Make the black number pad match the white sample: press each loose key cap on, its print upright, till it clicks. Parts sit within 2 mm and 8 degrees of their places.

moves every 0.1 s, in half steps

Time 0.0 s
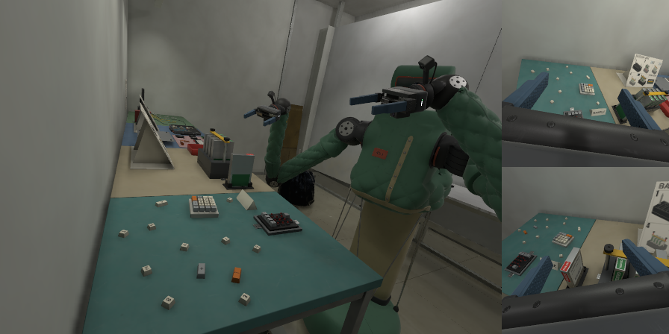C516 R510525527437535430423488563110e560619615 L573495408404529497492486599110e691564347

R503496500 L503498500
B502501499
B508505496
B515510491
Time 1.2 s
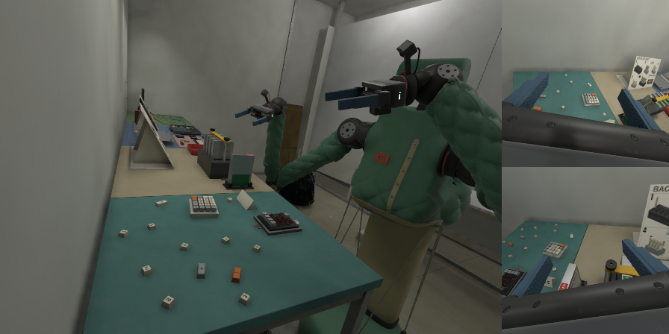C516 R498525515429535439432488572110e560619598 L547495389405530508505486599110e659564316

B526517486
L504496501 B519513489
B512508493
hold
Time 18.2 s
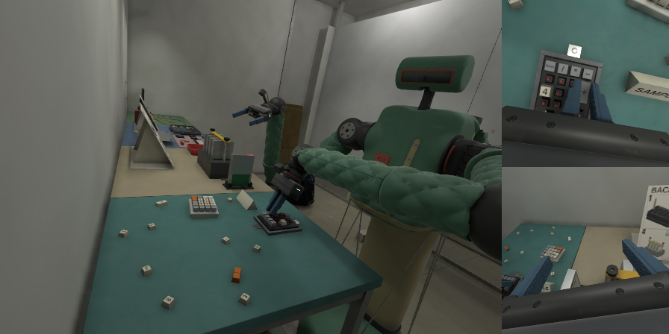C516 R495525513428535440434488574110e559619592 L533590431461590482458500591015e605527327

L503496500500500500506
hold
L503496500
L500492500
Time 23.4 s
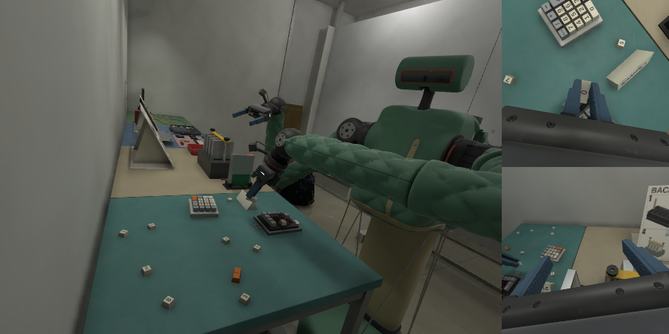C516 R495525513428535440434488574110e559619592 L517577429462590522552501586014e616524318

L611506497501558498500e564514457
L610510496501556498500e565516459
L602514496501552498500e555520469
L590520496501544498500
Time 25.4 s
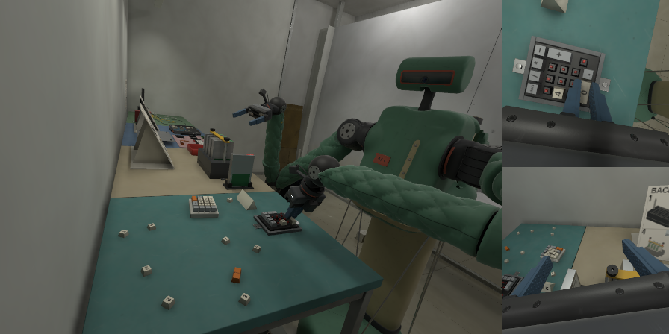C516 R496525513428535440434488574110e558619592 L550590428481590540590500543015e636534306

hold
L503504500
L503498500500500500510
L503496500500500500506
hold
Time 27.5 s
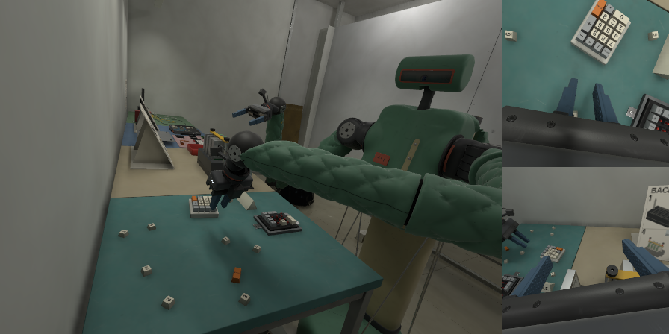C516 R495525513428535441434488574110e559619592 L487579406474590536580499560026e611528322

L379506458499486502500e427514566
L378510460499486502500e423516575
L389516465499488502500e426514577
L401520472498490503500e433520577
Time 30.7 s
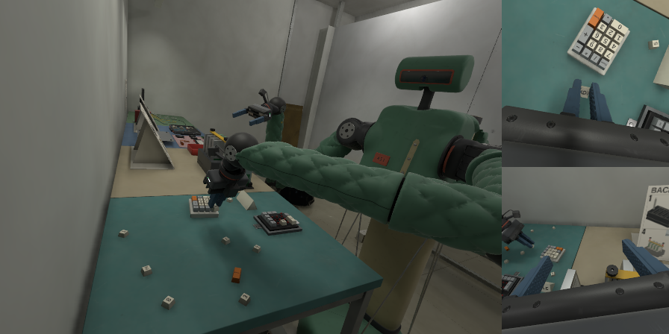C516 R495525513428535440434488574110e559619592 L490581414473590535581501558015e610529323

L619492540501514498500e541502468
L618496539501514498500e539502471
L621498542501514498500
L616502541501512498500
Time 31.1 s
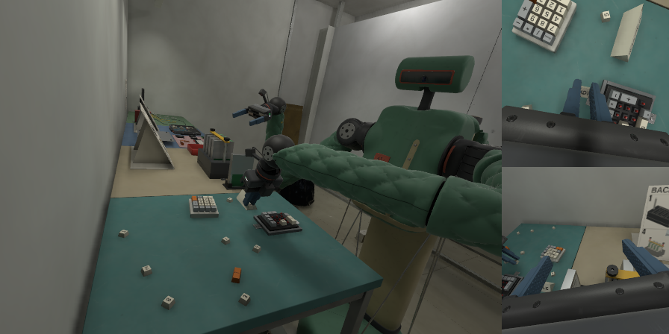C516 R495525513428535440434488574110e558619592 L516580423477589538587501550015e620528315

L606508535501512498500
L596514531501512498500
L571518522500508497500
L544520515
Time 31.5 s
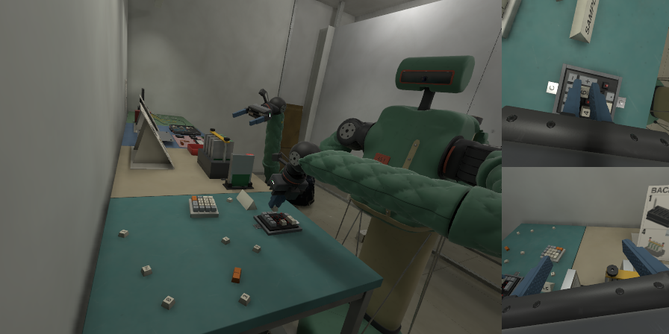C516 R496525513428535440434488574110e558619592 L536583430480590540590501543015e627530311

L521512508500502500500
L510504503
hold
hold
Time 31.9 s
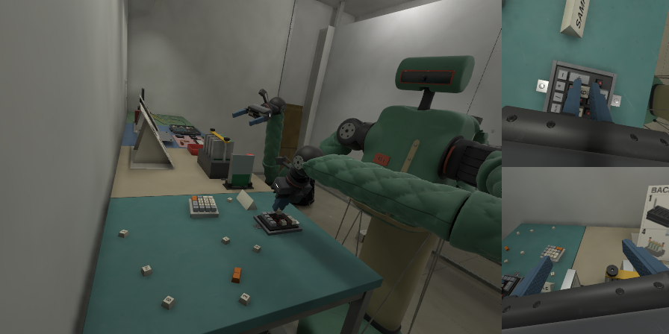C516 R495525513428535440434488574110e558619592 L538585431481590540591500542015e628531311

L501504498500502500500e495504504
L501512498e494508505
L501516498e495510504
Re501502498 L503516500
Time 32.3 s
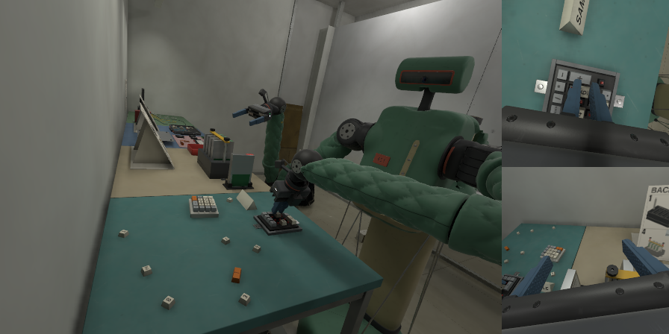C516 R495525513428535440434488574110e558619592 L538589430481590540591500542015e628532311

L503510500
L503508500
L503510500
L502510501
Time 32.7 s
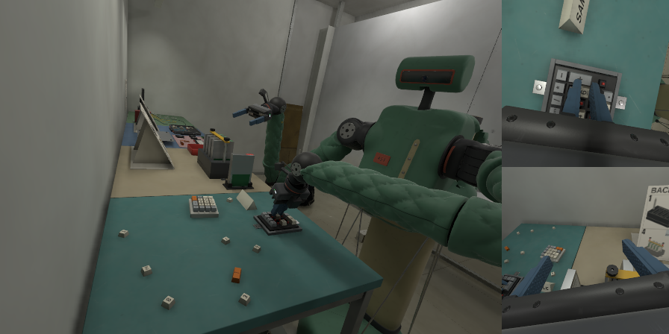C516 R496525513428535440434488574110e559619592 L538590431481590540591500542015e628533311

L502510501
hold
hold
L502504501
L502498501500500500510
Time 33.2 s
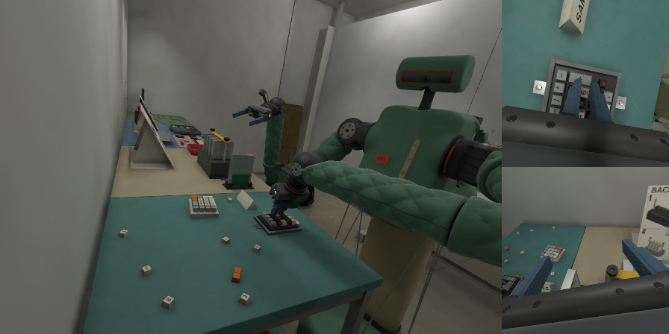C516 R495525513428535440434488574110e559619592 L538590431481590540591500542015e627533311

L502496501500500500506
hold
hold
L502492501
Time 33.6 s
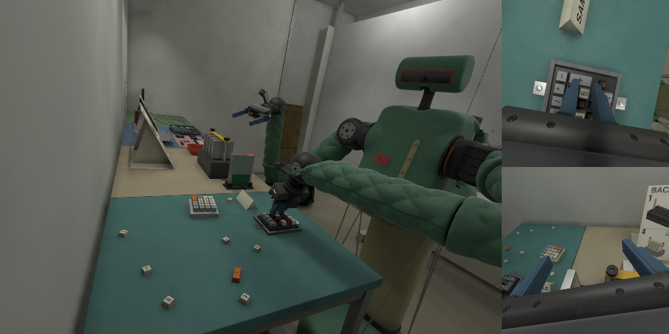C516 R495525513428535440434488574110e559619592 L538590431481590540591500542021e627533311

L491474508500494500500
L473456520498486499506
L440456541495474496500
L415468559494464495500
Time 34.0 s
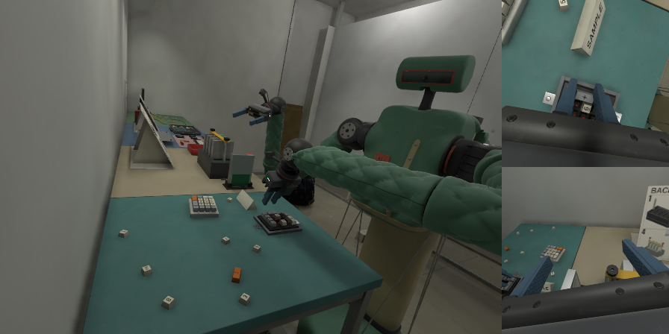C516 R496525513427535441434488574110e559619592 L528582437478591535584499554027e619528316

L401484571492458497500
L399498570492456497500e394480593
L405510565494460495500e403488595
L420516555495466496500
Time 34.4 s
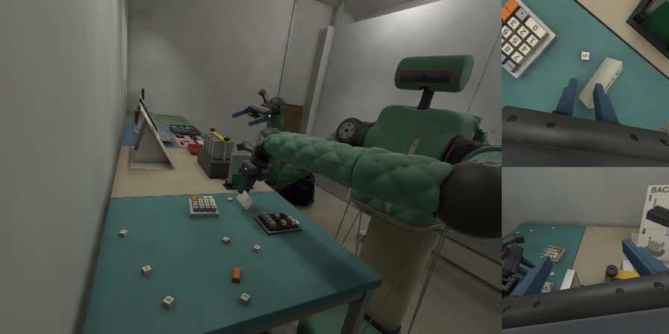C516 R495525513428535440434488574110e558619592 L506583452473594523564499577027e597523335

L442522539497476498500
L465522524498486499500
L484514511
L498502503500498503500
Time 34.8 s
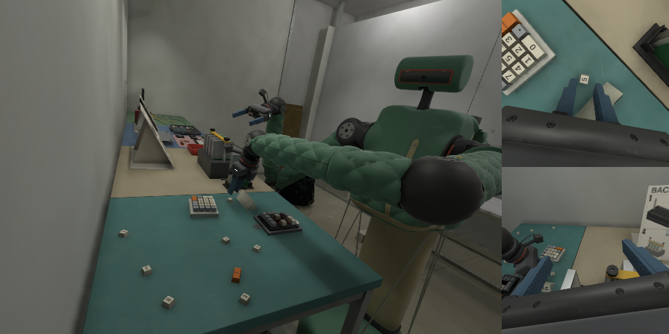C516 R495525513428535440434488574110e558619592 L499587457472594519556500583027e588524345

hold
hold
L494508505
L487520508
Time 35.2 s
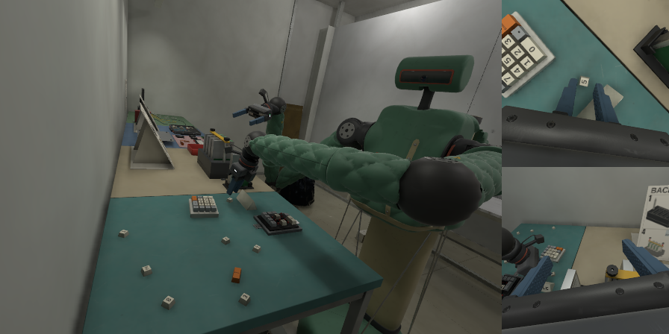C516 R496525513428535441434488574110e558619592 L497589458472594519556500583027e588525345

L486526509
L491522508
L496518505
L500510500
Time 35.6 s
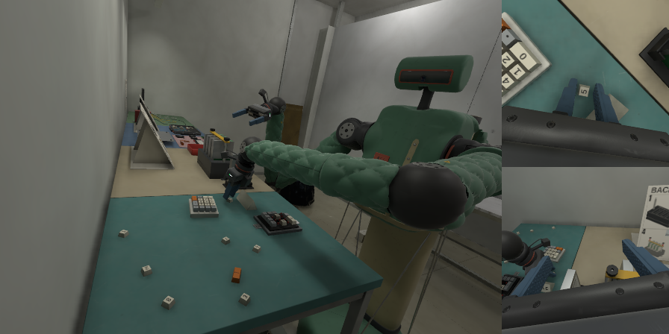C516 R495525513428535440434488574110e558619592 L495594459472594519556500583027e586528348

L503504500
L503500500500500500485
hold
hold
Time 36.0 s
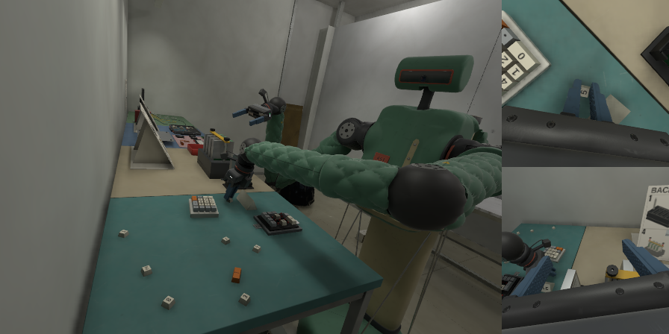C516 R495525513428535440434488574110e558619592 L495595459472594519556500583014e586529348

hold
L504494498
L508474496
L514452491500504500500
L532436476500512500500
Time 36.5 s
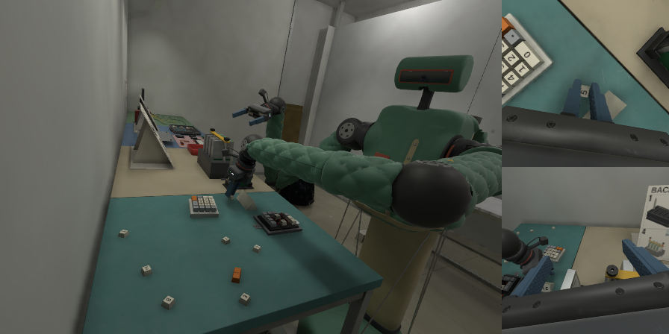C516 R495525513428535440434488574110e558619592 L496590458472594519557500582014e587526346

L554428463500518500500
Re502506497 L574436447500524500500e551472438
L584456440500528500500e560486432
Re503504500 L589470434500530500500e571496428
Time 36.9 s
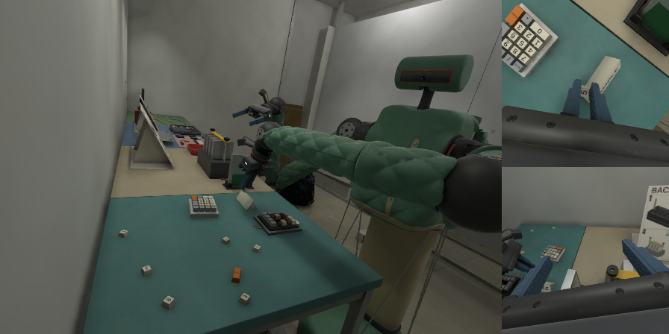C516 R495525513428535440434488574110e559619592 L511577448475594524570500571014e599520332

L590484435500532500500
L591500433500532497500
L590506435500532497500
L583524442501528498500
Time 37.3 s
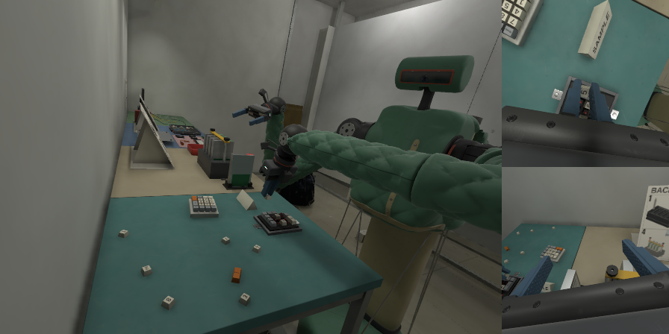C516 R495525513428535440434488574110e558619592 L530577434482594529585500553014e617521317

L567534453500522500500
L541536471498514499500e534522478
L521532485500508497500e514518491
L511520495e505516496
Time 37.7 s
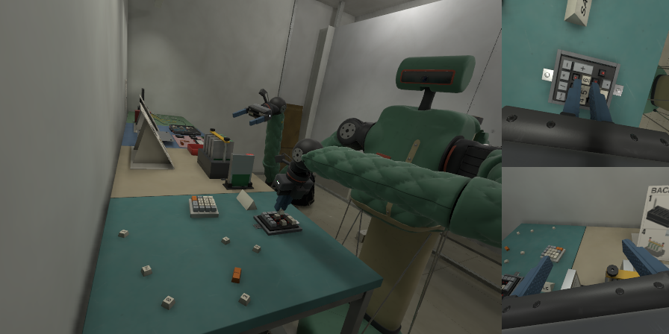C516 R495525513428535440434488574110e559619592 L540584426485594531591500543014e626526311

Le501510498
L504498498
hold
L503498500
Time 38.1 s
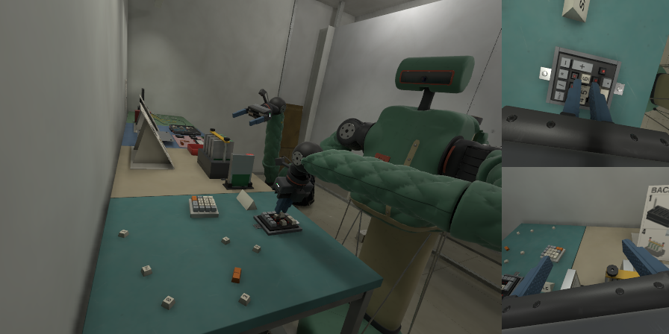C516 R495525513428535440434488574110e558619592 L540585426486594531591500542014e627527311

L503506500
L503514500
L504516498
L503514500
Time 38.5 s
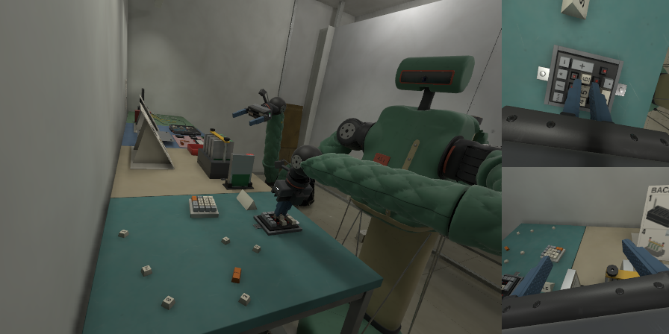C516 R495525513428535440434488574110e558619592 L540588426486594531591499542014e627529311

L503510500
L503508500
L503510500
L503514500
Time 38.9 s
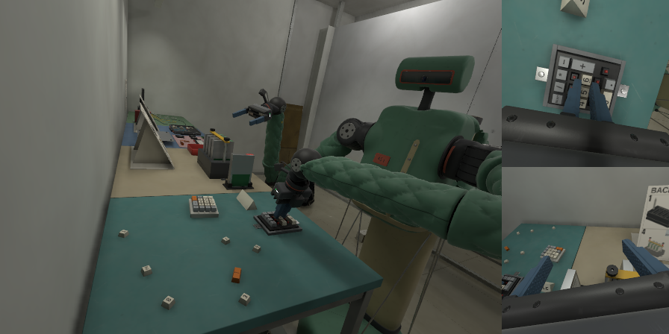C516 R496525513428535440434488574110e558619592 L540590426486594531591500542015e627530311

L503514500500500500500
hold
hold
L503504500
L503498500500500500510
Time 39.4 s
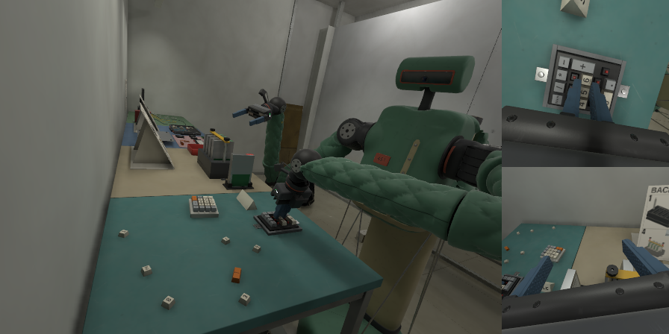C516 R495525513428535440434488574110e558619592 L540590426486594531591500542015e627530311

L503496500500500500506
hold
hold
L504494498
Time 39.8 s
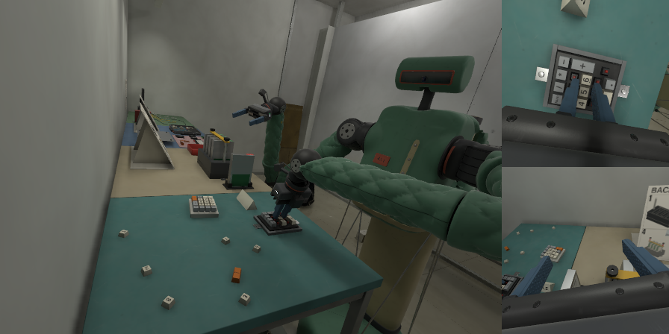C516 R495525513428535440434488574110e558619592 L540590426486594531591500542021e627530311

L499478484500496500500
L494460464502492501505
L485458432502486501500e539480477
Re502502497 L478466405502480501500e550482472
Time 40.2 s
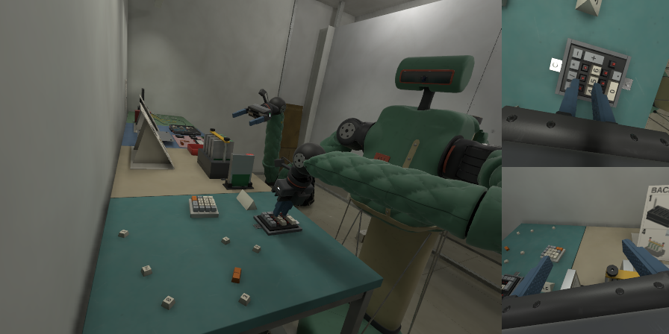C516 R495525513428535440434488574110e559619592 L538584418483594531588500548024e632527308

L473474388502476501500e556490471
L472484383503474502500e556500474
L470486379502472504500
L470492381500474503500
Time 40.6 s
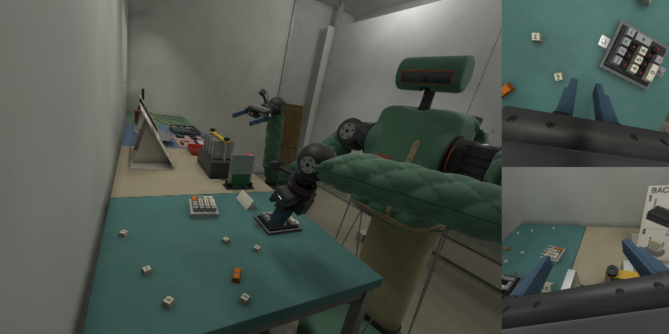C516 R495525513428535440434488574110e558619592 L531580392476593529577500564026e646525301

L470496381502474501500
L471502384503474502500
L470506379502472504500
L468510385500474503500e519508494
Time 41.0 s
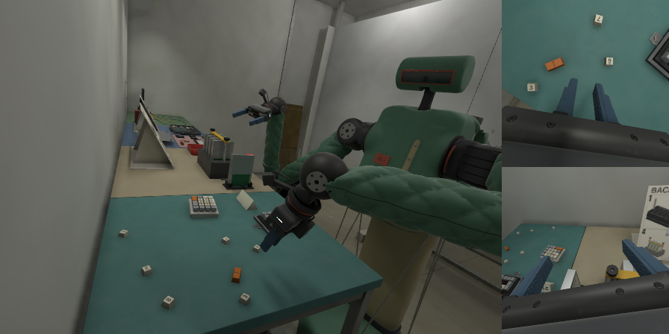C516 R495525513428535440434488574110e559619592 L524581366469592525563499578026e655527298

L468514392500476503500e510508497
L471518411500480503500e503512500
L476524438500484503500e493516502
L481520461499490502500
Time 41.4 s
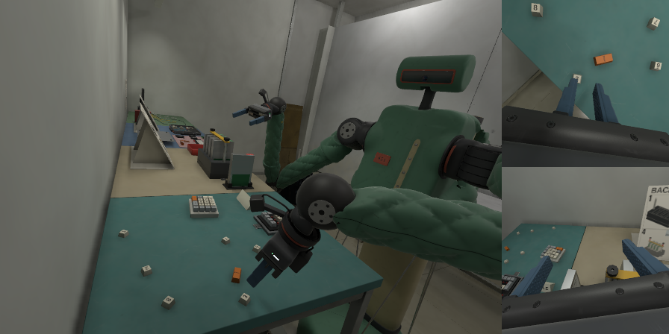C516 R495525513428535441434488574110e559619592 L518585346465591521550499587026e658528298

L492514484499496502500
hold
hold
hold
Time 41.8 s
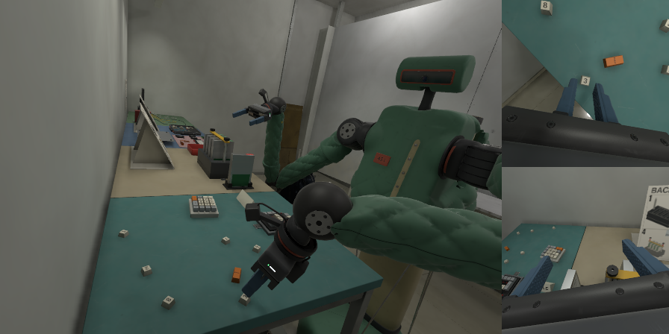C516 R495525513428535440434488574110e559619592 L516587344464591520548500588026e658529298

L494508505
L487520511
L486526512
L488522509
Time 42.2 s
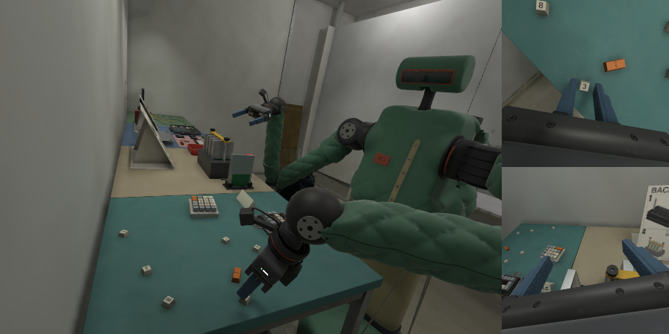C516 R495525513428535440434488574110e559619592 L514591346464591520548500588026e655531299

L494516505
L500510503
L503506500
L503502500500500500485
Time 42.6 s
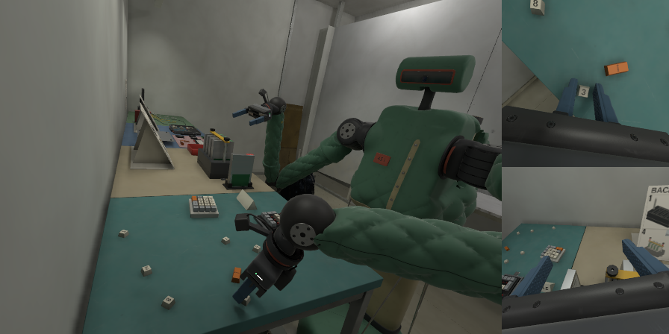C516 R495525513428535440434488574110e559619592 L513594347464591520548500588026e653532299

hold
hold
hold
L503494502
